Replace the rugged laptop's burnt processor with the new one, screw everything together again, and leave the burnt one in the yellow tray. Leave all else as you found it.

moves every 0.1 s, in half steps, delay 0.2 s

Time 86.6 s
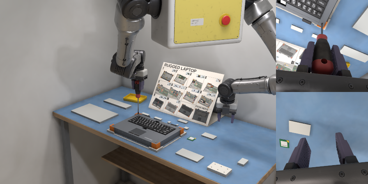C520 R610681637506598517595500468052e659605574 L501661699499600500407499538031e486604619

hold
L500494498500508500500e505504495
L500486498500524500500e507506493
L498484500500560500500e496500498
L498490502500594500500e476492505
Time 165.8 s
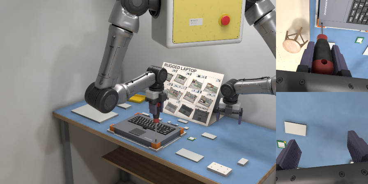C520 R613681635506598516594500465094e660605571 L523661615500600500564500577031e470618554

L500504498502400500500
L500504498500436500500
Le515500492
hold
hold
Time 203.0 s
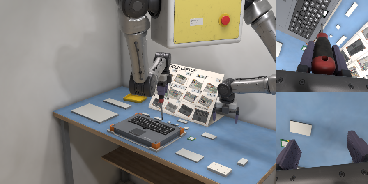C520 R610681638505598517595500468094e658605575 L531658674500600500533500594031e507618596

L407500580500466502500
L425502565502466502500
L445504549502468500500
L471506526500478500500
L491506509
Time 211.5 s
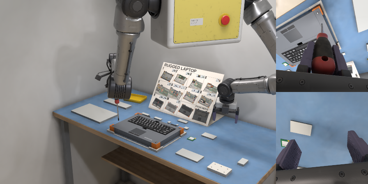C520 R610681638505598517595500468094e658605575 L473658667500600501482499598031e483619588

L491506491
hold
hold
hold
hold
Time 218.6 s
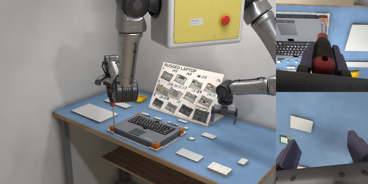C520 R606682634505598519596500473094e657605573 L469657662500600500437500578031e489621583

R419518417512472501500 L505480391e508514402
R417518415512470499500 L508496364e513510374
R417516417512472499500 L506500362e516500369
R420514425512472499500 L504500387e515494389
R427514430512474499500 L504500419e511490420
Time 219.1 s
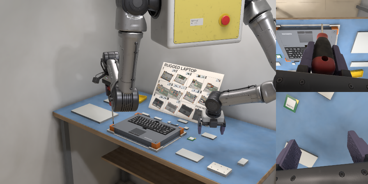C520 R585687614499595530600501498094e648605562 L470649637500600500439499579031e489623564

R443512448508480501500 L503500457
R461508464504488502500
R484504486502494500500
R495500495
hold
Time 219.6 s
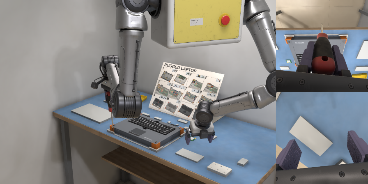C520 R570690600494593537599500516094e638605555 L471649623500600500439500579031e492622546

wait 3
R500500502
L500500500
hold
hold
B502501503
B508504512
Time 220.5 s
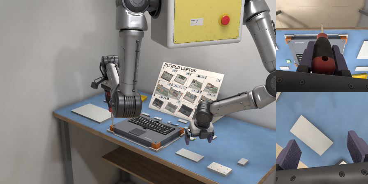C520 R570689599494593537599500517094e638605554 L471649623500600500439500579031e492622546

R498500502 B515509525
B524514538
B532516549
B540518558
B545520566
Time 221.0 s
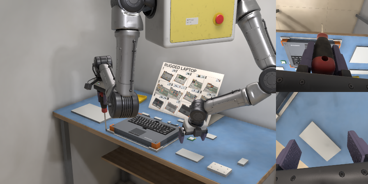C520 R561689606491593536597500525094e633605564 L461649621500600500432500574031e489622546

B551520573
B555517577
B556515577
B556512576
B554507573
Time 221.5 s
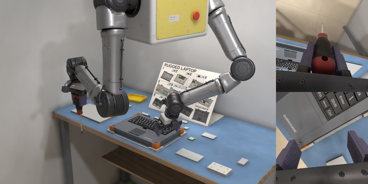C520 R533689627482593533587500549094e614605602 L432649615500600500416500554031e479622549

B550504567
B543501559
B536499549
B527499538
B518498526
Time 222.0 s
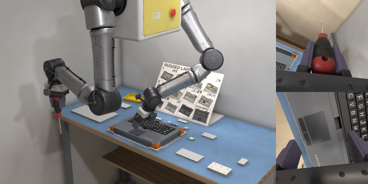C520 R505689644474593527572500569094e589605642 L410649608500600500405500531031e471622555

B509498513
hold
hold
hold
hold
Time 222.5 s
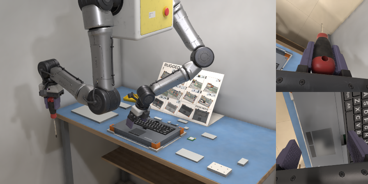C520 R498689648473593525568500574094e580605654 L406649606500600500403500525031e470622558

hold
hold
hold
R500516498500498500500
R500532496
R500542496500496500500
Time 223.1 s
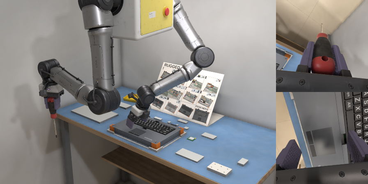C520 R499689648473593525568500574094e580605654 L406649606500600500403500525031e470622558

R498540498
R500530500
R500518500
hold
hold
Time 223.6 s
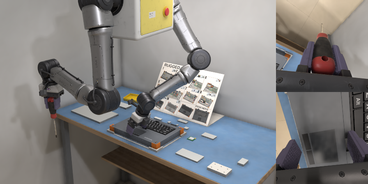C520 R498699647472593525566500575094e575608654 L406649606500600500403500525031e470622558

L500500500
hold
hold
hold
R502500498
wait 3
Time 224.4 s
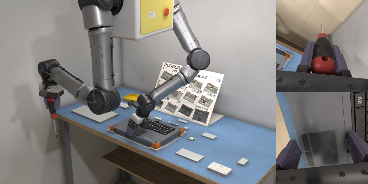C520 R498700647472593525566500575094e575608654 L406649606500600500403500525031e470622558

R500500500500500500460
R500500500500500500460
R500500500500500500460
hold
R500500498500500500490
R500500498500500500490
R500498500500500500490
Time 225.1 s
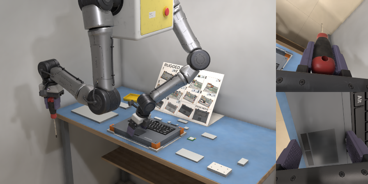C520 R499700647472593525566500575089e575608654 L406649606500600500403500525031e470622558

R500496500
R500492500
R498488500
R498488500
R500492498
hold
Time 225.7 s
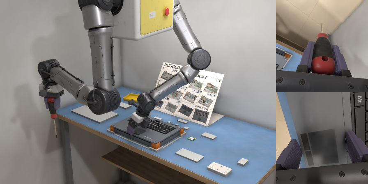C520 R499698647472593524566500575089e576608654 L406649606500600500403500525031e470622558

R500498500
hold
R500494502
R500480500
R498466502
R489472511
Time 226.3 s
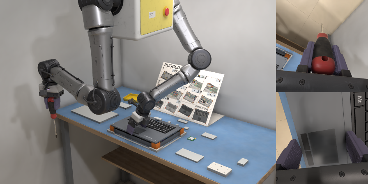C520 R498697647472593524566501575089e576608654 L406649606500600500403500525031e470622558

R471488526e488512518
R445496547e467528530
R427498561e452536536
R416498573
R411498577
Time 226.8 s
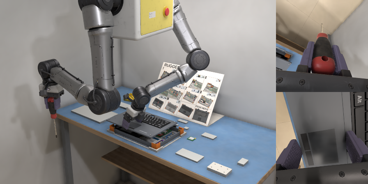C520 R490693654472593524566501575089e575609657 L406650606500600500403500525031e470622558

R409498578
R409498578
R411496577e423528548
R411496579e420524552
R411498579
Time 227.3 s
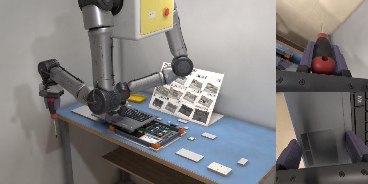C520 R466693674472593524566501575089e557619667 L406649606500600500403500525031e470622558

R409498578
R409496578
R410496575
R424502568
R438510554
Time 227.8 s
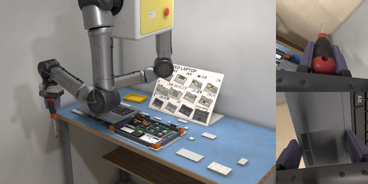C520 R442693695472593524566501575089e535623680 L406649606500600500403500525031e470622558

R462522533
R482530516
R497526504502500498500
R502518500
hold
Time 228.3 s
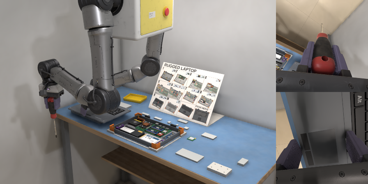C520 R430698705472593524566501575089e518623686 L406649606500600500403500525031e470622558

hold
R500498502
hold
R500500502
R500506500
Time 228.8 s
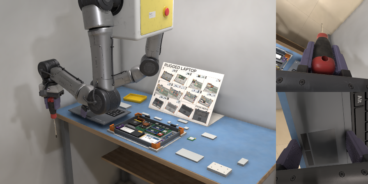C520 R430700705472593524566500575089e517623686 L406649606500600500403500525031e470622558

R500512500
R500512500
R500510500
R500506500502500498500
hold
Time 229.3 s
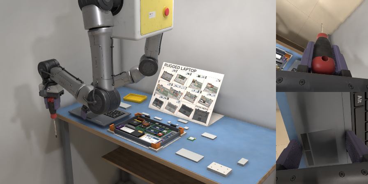C520 R430703705472593524566500575089e516622686 L406649606500600500403500525031e470622558

hold
hold
R500502500500500500510
hold
hold
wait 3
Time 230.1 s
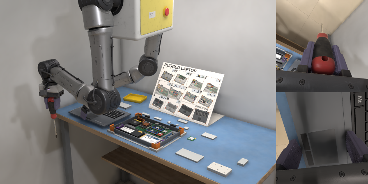C520 R430703705472593524566500575094e515622686 L406649606500600500403500525031e470622558

R500492500 L503500506500508500500
R500480500e511500509 L510502515500522500500
R514468500500502500500 L518502532500544500500
R534456500498506498500 L528504551500568500500
R564456498496512497500 L538506564500586500500
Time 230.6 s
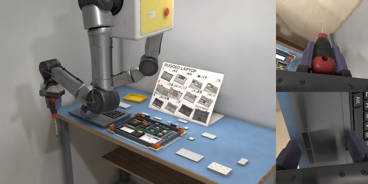C520 R430700705472593525566500575094e516622686 L408650608500600500407500536031e469622557

R595464499496518497500 L543508571500596500500e442496489
R617474498493524495500 L543508573500600498500
R627478497491526495500 L543508571500602498500
R629478497491524495500 L543508573502600498500
R629480497491524493500e607476485 L543506573502600498500
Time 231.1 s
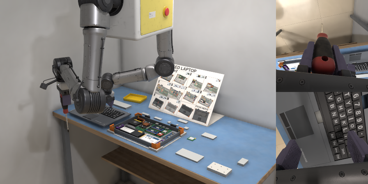C520 R453691704479595524577501564094e537623684 L418652626499600499464501593031e457621555

R631480496491526493500e605468483 L543506575500602498500
R629478497493526495500e603462482 L541506574500600500500
R626480495493524495500 L541506574500600500500
R620480496491524493500 L543508573500600498500
R600484498493520495500 L541506576500600498500
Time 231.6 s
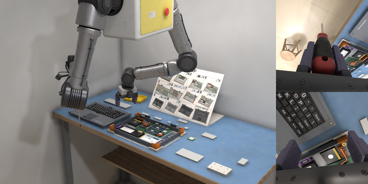C520 R487685703488597520589501545094e566616679 L429654645499600500553501585031e440620564

R570488500496514497500 L543506575500600498500
R540494499498508498500 L541506572502598498500
R516498500 L538504568502592500500
L531502557500576500500
L523502540500554500500
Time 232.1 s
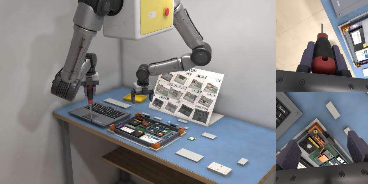C520 R507681703494598517594500533094e583606675 L441656664500600500600500509031e428616582

L513500523500532498500
hold
hold
hold
L500500500 B499501499
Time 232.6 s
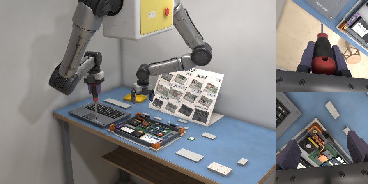C520 R507681703494598517594500533094e583606675 L445656672500600500597500474031e424613593

B495501492
R500500498 B488501479
B480503464
B472504450
B466503439
B461502432
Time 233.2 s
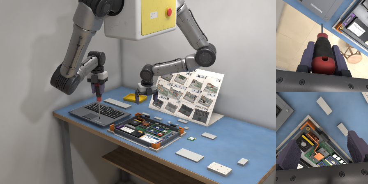C520 R515681700495598517596500528094e589606668 L451656673500600500595500469031e427613595

B458500428
B458498426
B460496429
B464494435
B469493444
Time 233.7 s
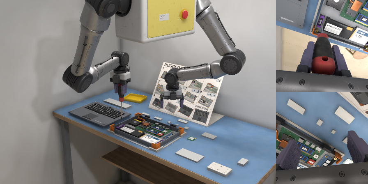C520 R551681681499598518600500503094e615606632 L483657671500600499584500446031e439613602

B476493456
B484495470
B493498485
hold
hold
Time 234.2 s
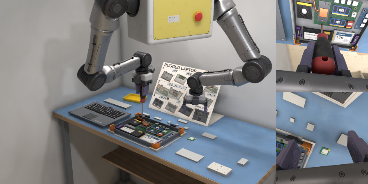C520 R577681665503598517599500484094e631606604 L508657667500600500573500431031e452613608

hold
hold
hold
hold
L498526500
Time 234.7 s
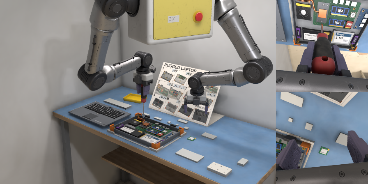C520 R577681664503598517599500483094e631606604 L508656667500600500572500431031e452613608

L496546498500498500500
L496538498
L498514500
L498502502502500500500
hold
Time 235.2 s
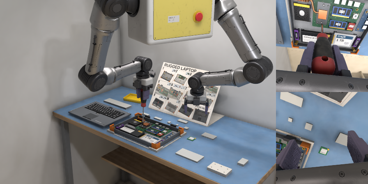C520 R577681664503598517599500483094e631606603 L508663667500600499573499431031e453614607

hold
hold
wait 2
L500502500
L498504498
L498510498
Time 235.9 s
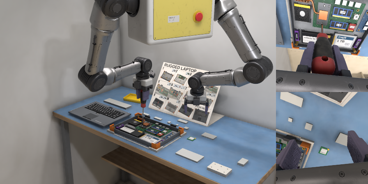C520 R577681664503598517599500483094e631606603 L508664667500600500573500431031e453614606

L500512500
L500510500500490500500
L500506500500474500500
L500506500500438500500
L500506498500404500500
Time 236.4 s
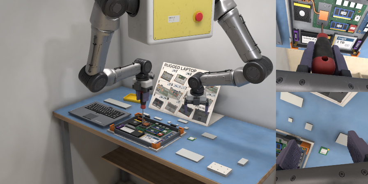C520 R577681664503598518599500483094e631606603 L507665667500600500576500435031e454614606

L498506498502386500500
L498506498502380500500
L498506498500380500500
L498506498500382500500
L498506498502382500500e570512465
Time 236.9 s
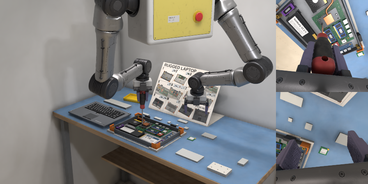C520 R577681664503598517599500483094e631606603 L507665667500600500598500520031e466620597

L498506498502380500500
L498506498500380500500
L500504498500380500500e581498474
L500504496502382500500e566494480
L500504496502382500500e537496488
